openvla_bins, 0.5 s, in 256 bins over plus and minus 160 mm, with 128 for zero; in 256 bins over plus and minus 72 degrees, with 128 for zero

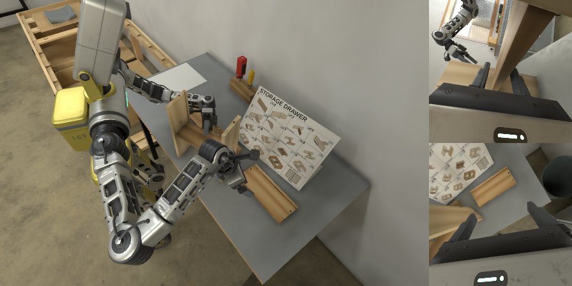R 93 112 773, 46 42 79, 29 77 -58, 110. L -36 -30 1052, -4 80 -59, 0 60 80, 45. Base. Camera 1001, 0 -60 -80

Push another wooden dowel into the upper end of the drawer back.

128 128 128 128 128 128 255 130 95 152 128 128 128 104 128 128 128
